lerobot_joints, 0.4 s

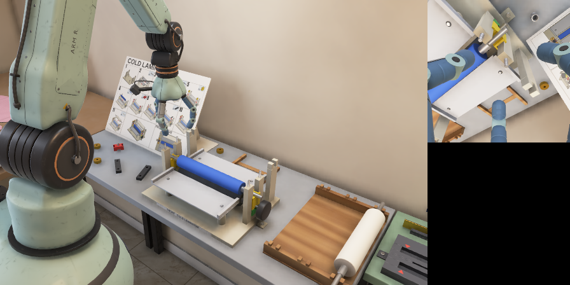R joints -15 10 120 -4 43 -1, 369 98 188, 0 -1 -100, 95 33 -1, 76, tips 0 -36 147, 44 25 146, -44 26 147. Torso joints 279. Base. Camera -254 -571 644, 67 55 -49, 63 -77 0
{"j1.pos": -15.2, "j2.pos": 10.0, "j3.pos": 120.5, "j4.pos": -4.1, "j5.pos": 42.7, "j6.pos": -1.0, "grip.pos": 53, "thumb_x.pos": 0.0, "thumb_y.pos": -36.1, "thumb_z.pos": 146.8, "index_x.pos": 44.0, "index_y.pos": 25.5, "index_z.pos": 146.4, "middle_x.pos": -43.9, "middle_y.pos": 25.5, "middle_z.pos": 146.8, "t1.pos": 278.8, "forward.pos": 0.0, "left.pos": 0.0, "turn_left.pos": 0.0}

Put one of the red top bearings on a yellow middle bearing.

{"j1.pos": -29.1, "j2.pos": 18.9, "j3.pos": 112.8, "j4.pos": -5.9, "j5.pos": 42.2, "j6.pos": -0.5, "grip.pos": 53, "thumb_x.pos": 0.0, "thumb_y.pos": -36.6, "thumb_z.pos": 147.0, "index_x.pos": 44.3, "index_y.pos": 25.8, "index_z.pos": 146.4, "middle_x.pos": -44.1, "middle_y.pos": 25.8, "middle_z.pos": 146.8, "t1.pos": 278.8, "forward.pos": -0.1, "left.pos": 0.0, "turn_left.pos": 0.0}
